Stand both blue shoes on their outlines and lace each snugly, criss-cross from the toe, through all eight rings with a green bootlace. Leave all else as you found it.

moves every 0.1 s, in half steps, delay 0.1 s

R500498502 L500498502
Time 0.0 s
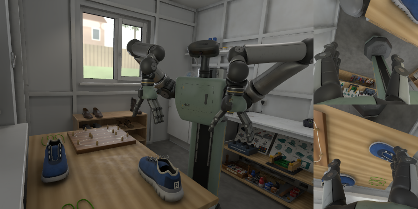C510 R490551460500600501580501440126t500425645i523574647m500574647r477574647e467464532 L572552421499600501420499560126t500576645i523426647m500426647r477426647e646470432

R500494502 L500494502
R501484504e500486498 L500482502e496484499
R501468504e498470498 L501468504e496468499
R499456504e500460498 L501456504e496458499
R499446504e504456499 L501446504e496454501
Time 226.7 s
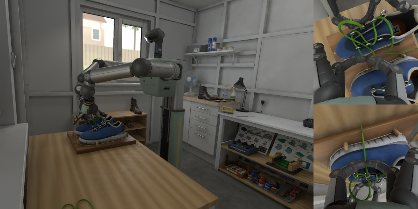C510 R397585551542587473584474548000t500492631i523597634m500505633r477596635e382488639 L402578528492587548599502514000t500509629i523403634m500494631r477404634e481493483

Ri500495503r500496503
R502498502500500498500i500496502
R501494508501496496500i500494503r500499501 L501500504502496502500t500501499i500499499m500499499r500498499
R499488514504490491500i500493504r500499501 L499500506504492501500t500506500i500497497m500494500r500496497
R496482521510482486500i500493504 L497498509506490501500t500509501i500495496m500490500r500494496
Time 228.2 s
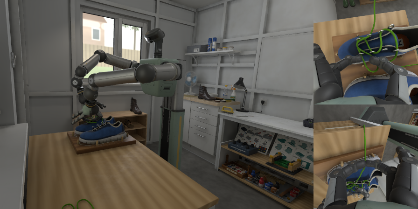C510 R389574576539592506577464553000t500492631i523578645m500505633r477589640e387469638 L399578532480582554595501532015t500517629i523397629m500485631r477398629e486500480

R489492543508512535500e500480535
R489490543508512535500e496494535
R488492545506510535500e497498527
R487494543506510535500e500492520
R487492543506512535500e506482509
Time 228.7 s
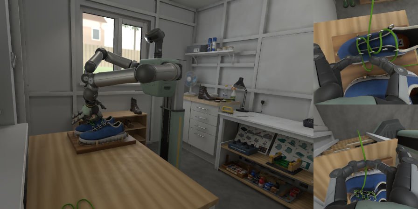C510 R385573588507599510590490542000t500492631i523578645m500505633r477589640e386465647 L399578532480582554595501532015t500517629i523397629m500485631r477398629e486500480

R488492547506512535500e507482505
R487492549508510533500
R488494545506508523500
R489494539502504512500
R492494534
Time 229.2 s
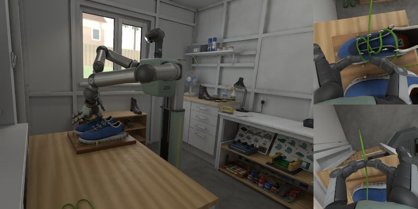C510 R380571600481597515593513534000t500492631i523578645m500505633r477589640e387461652 L400578532480582554595501532015t500517629i523397629m500485631r477398629e486500480

R495496529
R497496517
hold
R502498500
hold
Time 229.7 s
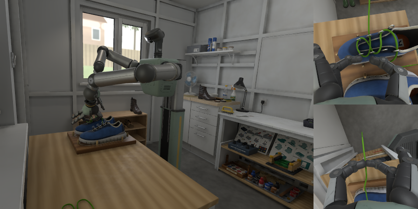C510 R379570604480597515593514534000t500492631i523578645m500505633r477589640e387461655 L399578532480582554595501532015t500517629i523397629m500485631r477398629e486500480

hold
hold
R499498508 L504494499496508501500
R497496515 L504490497492518503500
R497496517 L505484495483534509500
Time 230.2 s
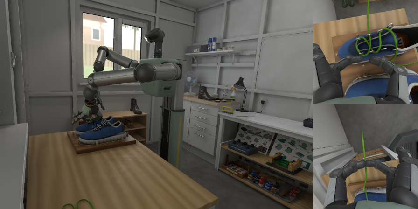C510 R378570606480597515593513534000t500492631i523578645m500505633r477589640e387461657 L400577532483583553597503526015t500517629i523397629m500485631r477398629e485498481

R497496517 L508478490476548512500e465444522
L510468486470562516500
R501498504500502500500 L512464486465574519500
R503496495498508500500 L514464485465580521500
R506492487496518499500 L516464485465582521500e479428532
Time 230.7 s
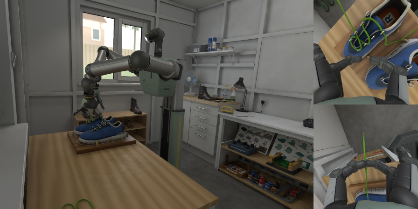C510 R378569607481597515595514529000t500492631i523578645m500505633r477589640e387461659 L403569527496595532588518456015t500517629i523397629m500485631r477398629e477481487

R508486474493536497500 L516468489469582522500e490434526
R509480462489554496500 L517474495478584524500e503446516
R511474447485570495500 L520482498488586524500
R511470439482582493500e497506484 L523488502496586523500
R511468437480590491500e498508486 L522494508504588522500
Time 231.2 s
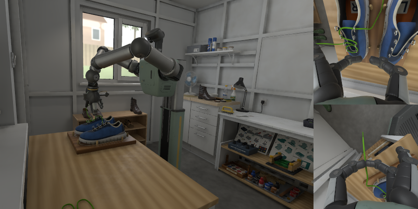C510 R380564596493599511597510477000t500492631i523578645m500505633r477589640e387462655 L407564526493598521533522408015t500517629i523397629m500485631r477398629e480467489

R511470439482590491500e496512489 L523498512510588521500
R512474445486590488500e499504484 L521500516514586520500
R513478447489590486500e501500482 L519502517515586518500
R512482451493590483500e495512485 L519506517517584517500
R510488455496590480500e490528490 L517508517519580515500
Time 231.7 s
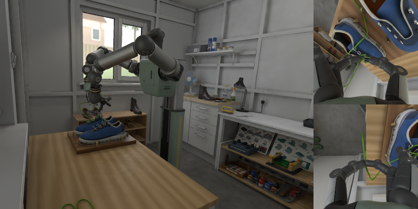C510 R383558580509600499546495411000t500492631i523578645m500505633r477589640e386463652 L412565530499593536452531418015t500517629i523397629m500485631r477398629e483466488

R507494462498590476500e489534494 L515512516516572511500e474510515
R508496466499588474500 L513518514512564510500e468518516
R508498468501586473500 L510528512510552508500
R510502468501584473500 L507536507505540505500e463526519
R513508469501578473500 L504536501502524502500e470528514
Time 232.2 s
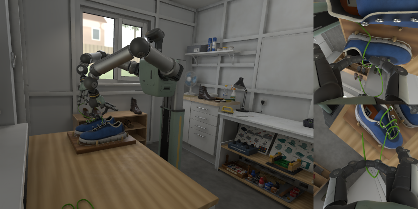C510 R386557569526595485465495407000t500492631i523578645m500505633r477589640e383473653 L415571533513589543415532459015t500517629i523397629m500485631r477398629e476470492

R515512469500574478500 L502530502500514500500e475528511
R519520468501564484500 L502516502e483516509
R519526468501550492500e492548501 L502502502
R518526474499534496500
R515520483498522498500
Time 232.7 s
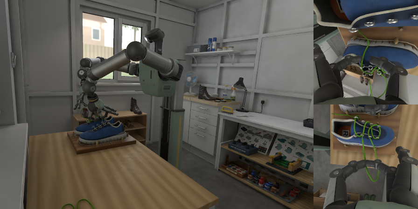C510 R390563561527592471422503437000t500492631i523578645m500505633r477589640e381485655 L415576534516589542412532464015t500517629i523397629m500485631r477398629e473473493

R508510490
hold
hold
hold
hold
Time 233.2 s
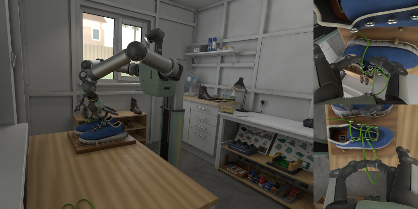C510 R390564559526592469420503441000t500492631i523578645m500505633r477589640e381486655 L415575534516589542412532464015t500517629i523397629m500485631r477398629e473473493

hold
hold
L502500500
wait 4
R514498499498504498500
R524498498495508497500
R526504497495508497500
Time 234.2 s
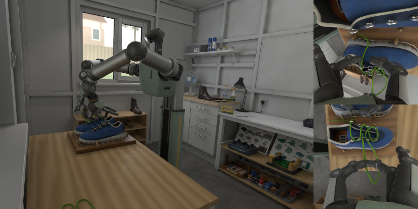C510 R392564559526591467418503442000t500492631i523578645m500505633r477589640e381488657 L415576533516589542412532464015t500517629i523397629m500485631r477398629e473473493

R520508496495506497500
R513506496
hold
hold
hold
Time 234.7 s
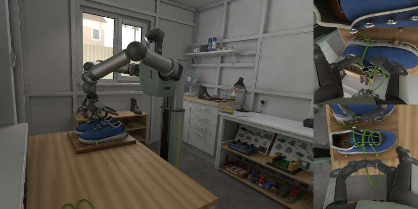C510 R395566558526590464416503445000t500492631i523578645m500505633r477589640e380490658 L415576533516589542412532464015t500517629i523397629m500485631r477398629e473473493

hold
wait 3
R504502497
R505508495
R507508493
R508506490
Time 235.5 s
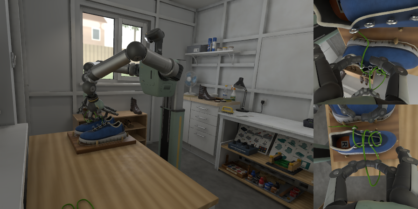C510 R396567557527590464417503445000t500492631i523578645m500505633r477589640e380490657 L415576533516589542412532464015t500517629i523397629m500485631r477398629e473473493

R512506488
R514506485
R511510484493496495500
R509516484486492488500
R506522487483488483500 L502498502
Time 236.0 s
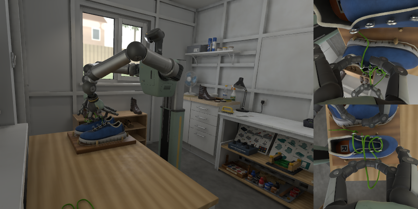C510 R399570553531587461418504442000t500492631i523578645m500505633r477589640e380494655 L415576533516589542412532464015t500517629i523397629m500485631r477398629e473473493

R504522487481488483500
R504518487483490485500
R504510491488492490500
R503504495493496495500
hold
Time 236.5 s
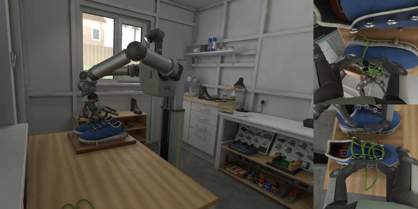C510 R399574550545577454424505435000t500492631i523578645m500505633r477589640e380501657 L415576533516589542412532464015t500517629i523397629m500485631r477398629e473473493

R502498502
hold
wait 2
L499498504496498503500
L494498509493492505500
L488500514487486506500
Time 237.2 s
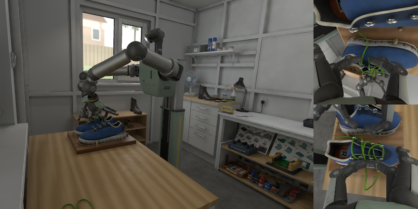C510 R399574550545577454424505435000t500492631i523578645m500505633r477589640e380501657 L414576534513591540413530461015t500517629i523397629m500485631r477398629e473473493

L487502517485484507500t500499500
L491504516489488506500t500498500m500501500
L496508511494494503500
Lt500499500
L502502502m500501500
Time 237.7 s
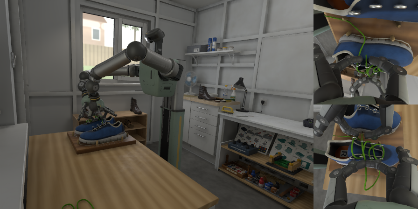C510 R399574550545577454424505435000t500492631i523578645m500505633r477589640e380501657 L411577537507594533416523451013t500516629i523397629m500485631r477398629e473473493

Lt500499500m500502500
Lt500495500m500505500
Lm500505500
Lm500505500
Lt500496500m500505500
Lt500496500m500505500
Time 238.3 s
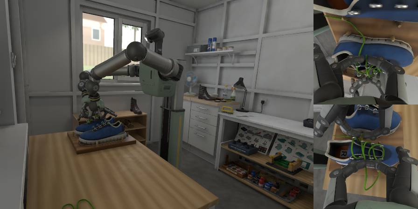C510 R399574550545577454424505435000t500492631i523578645m500505633r477589640e380501657 L412577537507594534416523452002t500511629i523397629m500491631r477398629e473473493

Lt500496500m500505500
Lt500496500m500506500
Lt500495499m500506499
Lt500495499m500506499
Lt500497497m500506496
Rm500483487 Lt500493495i500503503m500512492r500505504
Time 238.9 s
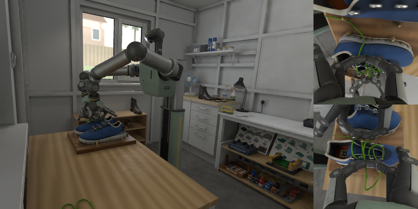C510 R399574550545577454424505435000t500492631i523578645m500505633r477589640e380501657 L412577537507594534416523452000t500509631i523397629m500494633r477398629e473473493

Lt500490492i500506505m500517487r500506505
Lt500489492i500508506m500517487r500506505
Li500507505m500517488r500506505
Lt500490493i500506505r500506505
R502500502t500510493m500484489r500499500 Li500507504r500507505
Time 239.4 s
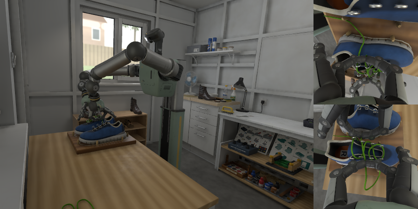C510 R399574550545577454424505435000t500492631i523578645m500505633r477589640e380501657 L412577537507594534416523452000t500508630i523406636m500495632r477405636e473473493

R502506500501496506500t500508494i500499500m500487491 Li500507504r500507505
R504512499504490509500t500507495m500489493r500499501 Li500504503r500504503
R504514499506488513500t500506496m500491494r500496502 Lr500504503
R504514499506488513500t500505496i500503499m500492495e503484469 L502498500i500497498r500502501
R502510502503492508500i500506498m500493495r500500499e500484478 Lr500501500
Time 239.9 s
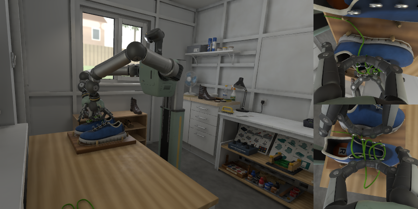C510 R400578550541582460429501430000t500492631i523577645m500505633r477585642e380499652 L412577537507594534416523452000t500508630i523412641m500495632r477412641e473473493

Rt500504497i500508496r500502499e500494490 Lr500499499
Ri500508496m500494496r500504498 Li500501500
Ri500508495r500504497 Li500502501
Ri500508495r500504497 Li500503501
Ri500507496m500495496r500505496 L508494497494496501500i500504502
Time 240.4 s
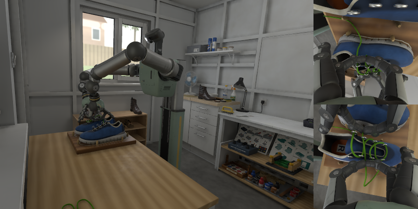C510 R400578550541582461430501429000t500492631i523589639m500505633r477589639e380498651 L411577537507594534416523452000t500508630i523414641m500495632r477416643e473473493

Ri500506497r500505496 L512488490488494500500i500504502
Ri500504497r500505497 L521478480480492500500i500505502
Rm500495497 L529470470471488497500
Rt500503498i500503497r500503499 L538462463473488499500i500504502
Ri500505496 L542456460480492500500i500503501
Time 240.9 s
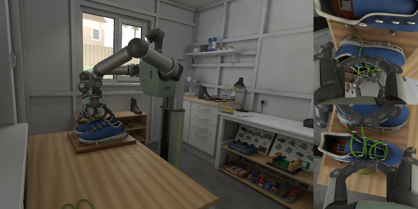C510 R399578550541582461430501429000t500493630i523592638m500505632r477596635e380498651 L417571531505599516420514441000t500509630i523420644m500495632r477416643e476465493

Rr500501499 L534464465
Rt500502499i500507495m500497498r500503498 L524472475r500497498
Ri500506495r500505496 L514486487500500498500t500493494i500495498m500511491r500493496
L505492495t500501497i500487493m500500496r500486490e497490507
R502498502 Lt500507498i500482489m500491498r500481485e493492507
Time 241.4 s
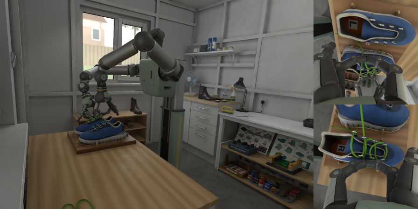C510 R400578550541582461430501429000t500493630i523599633m500506632r477597634e380498651 L423566525506599512421512439000t500509630i523420644m500495632r477415642e482460492

L499494504t500509499i500483489m500490499r500484488
Rr500501499 L494500511t500509500i500488492m500489500
Rt500502498m500497497 L487508519502500500500t500505501i500493495m500495501r500493494
L480522526512504498500i500495496r500498498
L475534529522510498500
